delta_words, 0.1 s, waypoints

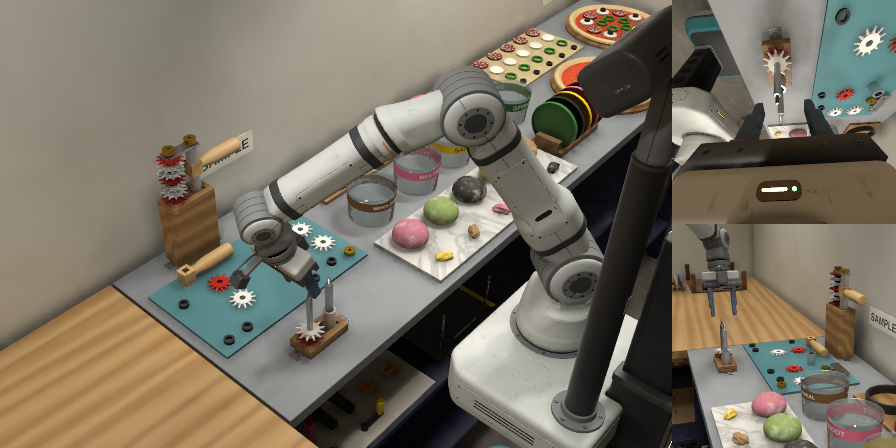R -59 1026 1104, 28 91 30, -74 1 67, 54. Base. Camera 1190, 0 63 78, 100 0 0

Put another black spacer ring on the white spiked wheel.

R left 55 down 26 away 18 tipnear 4 tipleft 4 close 24 B500500500
